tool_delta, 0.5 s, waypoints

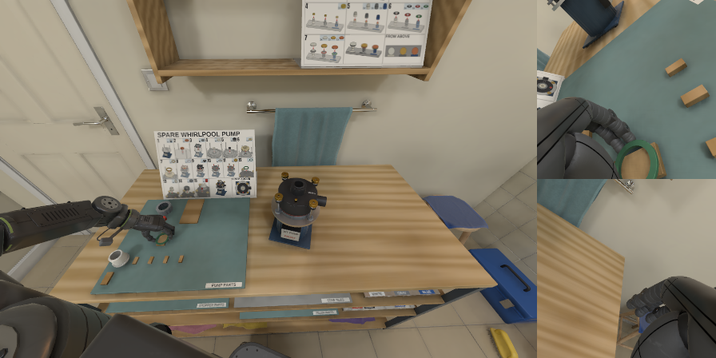R 478 234 147, 0 100 0, 31 0 95, 81, tips 13 -10 103, 18 89 104, 3 90 105, -11 90 102, -24 88 86. L -387 594 341, 0 100 0, -96 0 -30, 41, tips 13 -12 104, 20 -66 105, 5 -66 105, -8 -33 51, -17 -33 46. Base. Head 18 42. Camera 617, 0 67 74, 100 0 0

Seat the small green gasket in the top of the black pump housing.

R500500500500500500500 L492479456500500497485t500490499i499506499m500504499r500499497l500499498
